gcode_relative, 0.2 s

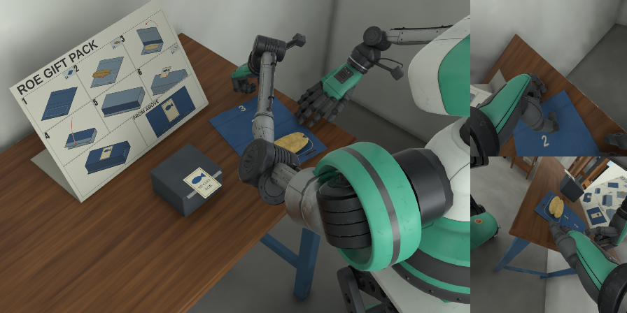R 524 -69 807, -1 7 -100, -16 98 7, 28, tips 55 104 74, 27 141 101, 5 153 102, -18 145 98, -40 123 85. L 642 96 828, -22 -3 -98, -96 -18 22, 30, tips 16 -16 108, 16 -78 108, 6 -43 74, -10 -40 66, -21 -39 60. Base. Camera -379 596 1953, 59 -25 -77, -40 -92 -1

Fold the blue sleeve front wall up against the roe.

T1 G91 G1 X0.4 Y-0.4 Z-9.8 A0.0 B0.0 C0.0 S27.9
T2 G91 G1 X-0.2 Y0.4 Z-5.5 A0.0 B0.0 C0.0 S30.1
